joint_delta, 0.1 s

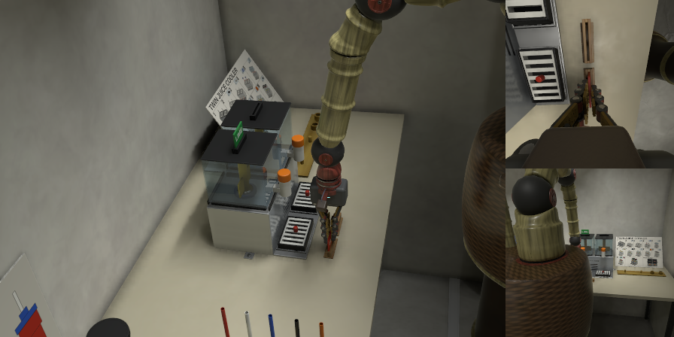R joints -41 44 45 80 -1 11 93, 413 333 55, 0 0 -100, -78 -63 0, 3. Torso joints 504. Base. Camera -530 1111 1164, 70 -41 -58, -57 -82 -10

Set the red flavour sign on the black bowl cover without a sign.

R500489499507500505500497 B500500500
